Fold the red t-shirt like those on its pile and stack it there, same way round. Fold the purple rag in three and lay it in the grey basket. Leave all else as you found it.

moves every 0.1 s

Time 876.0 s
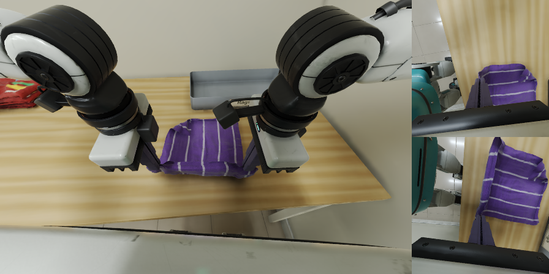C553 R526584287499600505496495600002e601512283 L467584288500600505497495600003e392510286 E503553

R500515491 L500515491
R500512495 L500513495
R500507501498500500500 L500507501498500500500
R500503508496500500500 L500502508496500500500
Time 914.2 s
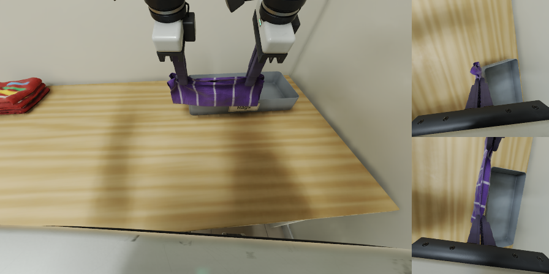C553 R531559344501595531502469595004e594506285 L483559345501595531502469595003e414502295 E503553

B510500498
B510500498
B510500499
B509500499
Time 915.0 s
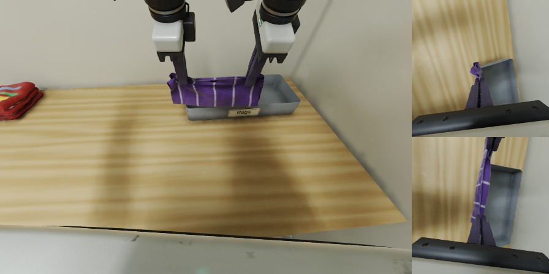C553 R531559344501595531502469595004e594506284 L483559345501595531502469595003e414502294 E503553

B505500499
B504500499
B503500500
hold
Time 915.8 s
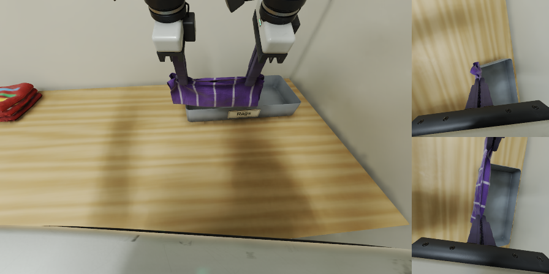C553 R531559344501595531502469595004e594506285 L483559345501595531502469595003e414502295 E503553

hold
hold
hold
hold
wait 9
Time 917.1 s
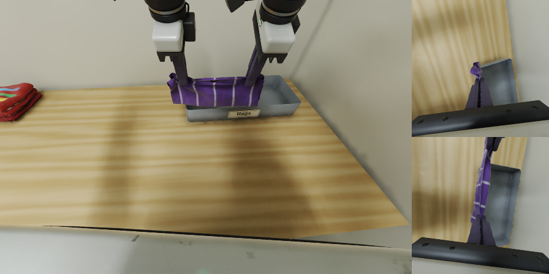C553 R531559344501595531502469595004e594506285 L483559345501595531502469595003e414502295 E503553

R504500506502499500500 L505500505501499500500
R509500512503499500500 L509500511503499500500
R511500515503499500500 L511500513504499500500
R510500516503499500500 L510500513504499500500
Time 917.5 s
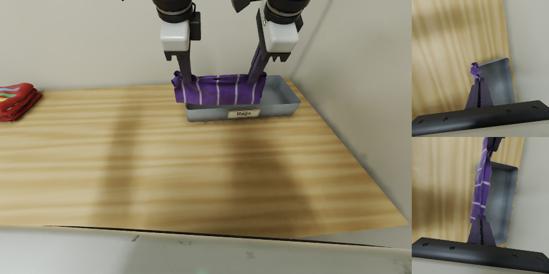C553 R534559348500594534501466594004e596507284 L486559349500594534501466594003e417502296 E503553

R510500517504499500500 L510500515503499500500
R510500518504499500500 L510500516503498500500
R510500518503498500500 L510500516504498500500
R509499518503498500500 L509499516504499500500
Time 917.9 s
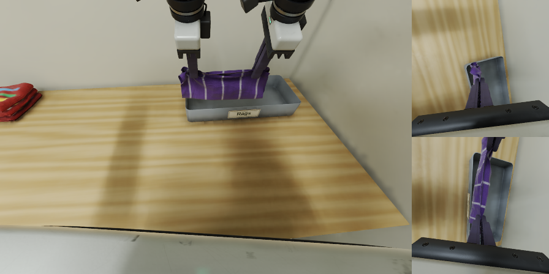C553 R539559356499592538499462592004e597509284 L491559355499592538499462592003e423502298 E503553

R509499519504499500500 L509499516503499500500
R509500520504499500500 L509500518504499500500
R509500521505499500500e501501500 L509500519505499500500
R509500523506499500500 L509500520505499500500
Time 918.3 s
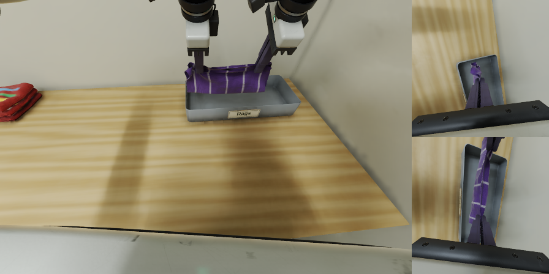C553 R543559365499590543497457590004e598510285 L495559363498590543497457590003e429503299 E503553

R509501524506498500500 L510501522506498500500e516501502
R509503526505498500500 L510503524506498500500e517502502
R509503527505499501500 L509503524506499500500e516504503
R507503526506499501500 L507504523506499500500
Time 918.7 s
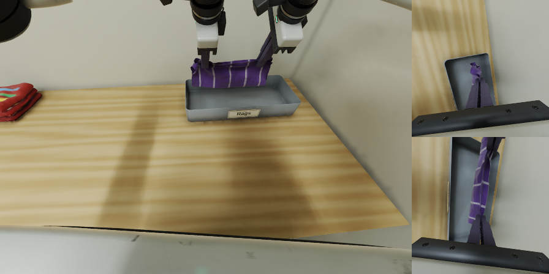C553 R547560376497587550495450587004e597513286 L499560373497587550495450586003e437505301 E503553

R505504524506498500500 L506504522506499500500
R504505522506498500500 L504505521505498500500
R503507521505499500500 L502507519504499500500
R501510519504500500500 L501510518504500500500
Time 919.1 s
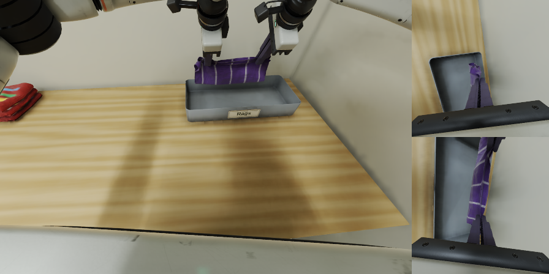C553 R549562386496583556494444582004e596517288 L501562382496583556494444583003e442508302 E503553

R500512518504500500500 L501512517504500500500
R500514517504500501500 L501515516504499500500
R500515514504500501500 L500515514504499500500
R499515511503499500500 L499515511503500500500
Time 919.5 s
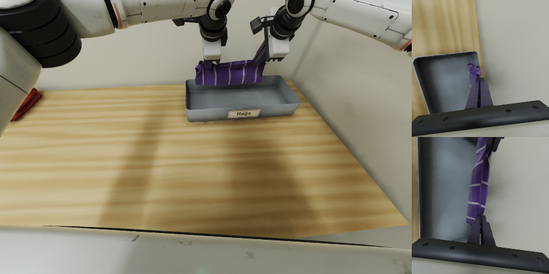C553 R549568393495580560494440579004e594521290 L501569389495580560493440580003e445513303 E503553

R499514509e496505503 L499514509502500500500
R500514507501500500500e496504503 L500513507
R500513506 L500512506501500500500
R500512505501500500500 L500512505e503504501
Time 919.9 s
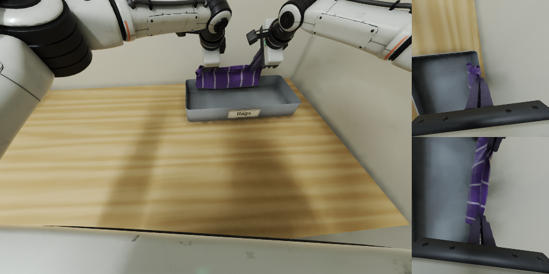C553 R549574397495579561493438578004e592523292 L501574393495579561493438578003e446517304 E503553

R499511505501500500500 L499512504501500500500
R499512504 L499511504
R500512503501500500500 L499512503501500501500
R500510502 L500511502
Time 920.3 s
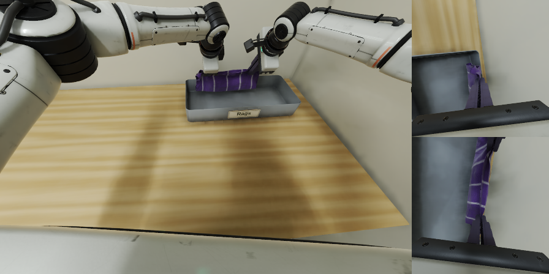C553 R549580399495578562493438578004e591526292 L501580395495578562494438578003e447519305 E503553

R500506500 L501506500501500500500
L500501500
hold
hold
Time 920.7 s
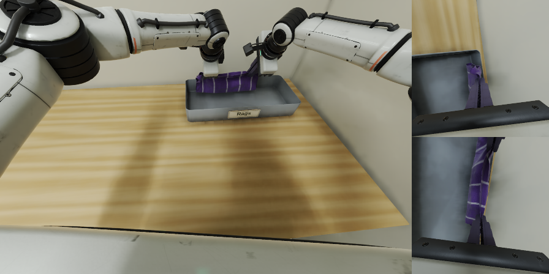C553 R549582399495578562494437578004e591527292 L501581395495578563494437577003e447520305 E503553

hold
hold
R500499501
hold
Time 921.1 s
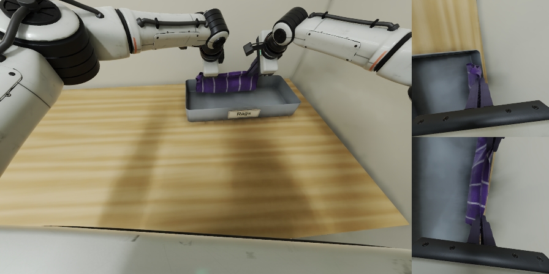C553 R549581399495578562493437578004e591527292 L501581395495578563494437577003e446520305 E503553

R500499500
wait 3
R500504500 L500504500
R500508499 L500508499
R500510498 L501510498
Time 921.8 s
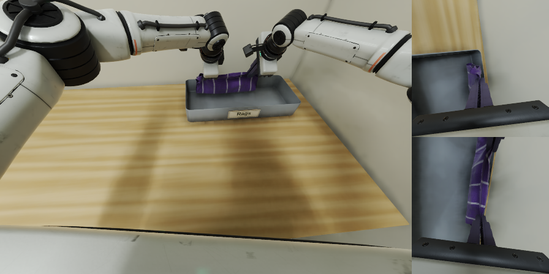C553 R549583399495578562494437578004e591528292 L501583394495578563494437577003e446521305 E503553

R500509498 L500509498
R500509496 L500509496
R501509495 L500509495499500500500
R501508493 L501508493
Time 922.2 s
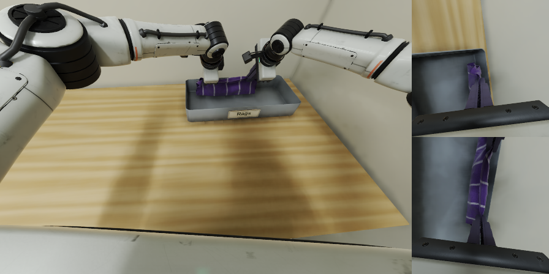C553 R549587397495578562493437578004e593529292 L501587393495578562494437578003e446522305 E503553

R501508491499500500500 L501508491
R501508490 L500508490499500500500
R501508490499500500500 L500508491
R501509491499500500500 L501509491498500500500
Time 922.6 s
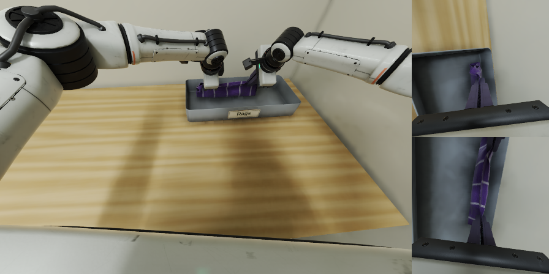C553 R549590393495579562494438578004e596530290 L501591389495579561494438579003e444523306 E503553

R501509491498500500500 L501510490498499500500
R501510490497500500500e504499498 L501510490498499500500e499499499
R501510489e504498498 L501510490498500500500e498498499
R501509490498500500500 L501509490498500499500
